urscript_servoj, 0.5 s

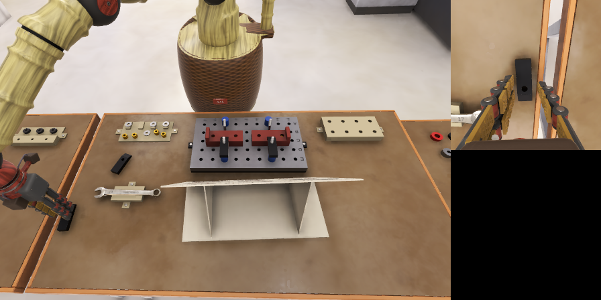R joints 35 63 15 40 0 61 -40, 701 -464 49, 0 0 -100, 9 -100 0, 38. Torso joints 322. Base. Camera 958 61 709, -59 -4 -81, -2 100 -4
servoj([0.6059, 1.1075, 0.2638, 0.7062, -0.0009, 1.0599, -0.6937])
rq_move(181)
set_torso([0.322])
set_base([0.000, 0.000, 0.0000])

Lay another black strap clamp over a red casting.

servoj([0.6038, 1.1288, 0.2723, 0.7017, -0.0010, 1.0348, -0.6917])
